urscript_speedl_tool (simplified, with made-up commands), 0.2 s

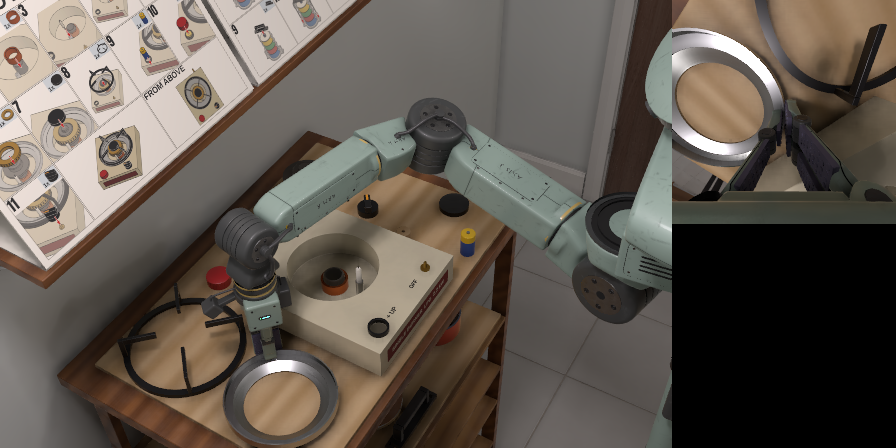R -184 1128 902, 0 100 0, -28 0 96, 2. Base. Camera 1172, -5 69 72, 100 7 0

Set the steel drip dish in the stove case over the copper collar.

speedl(in_tool([-0.003, 0.001, -0.053, 0.00, 0.00, 0.00]), a=5)
rq_move(255)
set_base([0.000, 0.000, 0.00])
